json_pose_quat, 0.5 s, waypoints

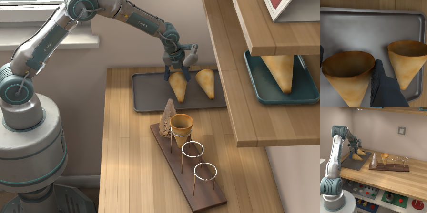R 724 5 59, 35 0 -94, 79 -53 30, 80. Base. Camera 149 -1480 1291, 22 72 -66, 96 -29 0
{"arm": {"position": [0.724, 0.005, 0.059], "rotation": [0.086, 0.861, 0.477, 0.155], "gripper": 0.080}, "base": [0.000, 0.000, 0.000]}

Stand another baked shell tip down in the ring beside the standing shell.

{"arm": {"position": [0.725, 0.004, 0.057], "gripper": 0.083}}
